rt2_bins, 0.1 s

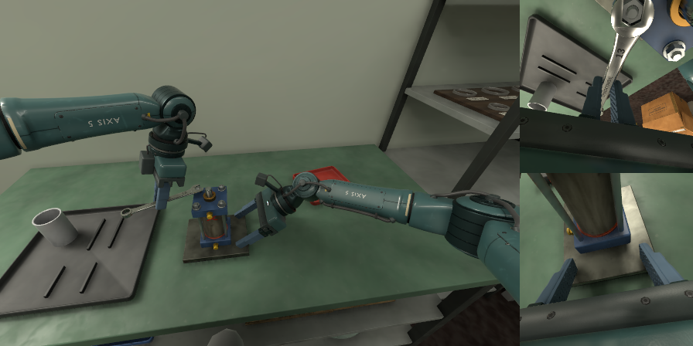R 496 -10 29, 1 80 -60, 100 -1 0, 85. L 487 158 160, -13 33 -94, -91 -41 -1, 13. Base. Camera 113 -11 501, 79 -10 -61, -13 -99 0

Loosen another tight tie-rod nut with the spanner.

0 128 128 128 128 128 128 58 125 126 128 128 128 138 255 128 128 128
